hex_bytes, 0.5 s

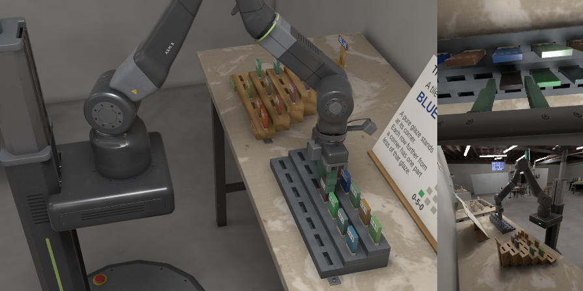R 224 889 1055, 0 100 0, 20 0 -98, 45. Base. Camera 1802, -2 59 80, 100 3 0

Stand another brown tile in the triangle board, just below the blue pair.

7FE803860802817800F49800800800
